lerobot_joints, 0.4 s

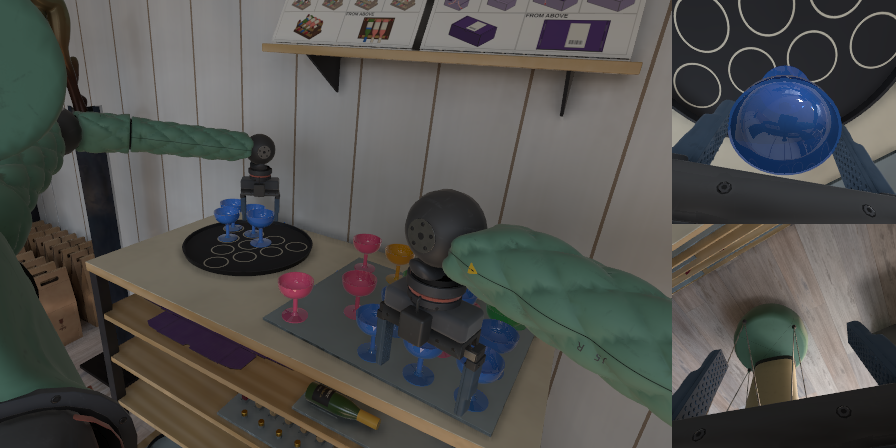R joints 96 59 -79 141 -76 98 -97, 482 -204 235, 0 0 -100, 0 -100 0, 110. L joints 114 64 -120 88 101 -82 69, 806 578 146, 0 0 -100, 75 -66 0, 86. Torso joints 644. Base. Camera 81 -407 611, 68 63 -37, 69 -72 6
{"right_j1.pos": 95.5, "right_j2.pos": 59.4, "right_j3.pos": -78.8, "right_j4.pos": 140.9, "right_j5.pos": -76.1, "right_j6.pos": 97.8, "right_j7.pos": -97.3, "right_grip.pos": 100, "left_j1.pos": 114.0, "left_j2.pos": 64.0, "left_j3.pos": -120.3, "left_j4.pos": 87.9, "left_j5.pos": 100.6, "left_j6.pos": -81.8, "left_j7.pos": 69.3, "left_grip.pos": 78, "t1.pos": 643.8, "forward.pos": 0.0, "left.pos": 0.0, "turn_left.pos": 0.0}

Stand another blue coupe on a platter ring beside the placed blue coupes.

{"right_j1.pos": 95.5, "right_j2.pos": 59.5, "right_j3.pos": -78.8, "right_j4.pos": 141.0, "right_j5.pos": -76.2, "right_j6.pos": 97.7, "right_j7.pos": -97.4, "right_grip.pos": 100, "left_j1.pos": 111.0, "left_j2.pos": 63.8, "left_j3.pos": -120.6, "left_j4.pos": 77.7, "left_j5.pos": 101.1, "left_j6.pos": -80.4, "left_j7.pos": 72.0, "left_grip.pos": 75, "t1.pos": 644.6, "forward.pos": 0.0, "left.pos": 0.0, "turn_left.pos": 0.0}
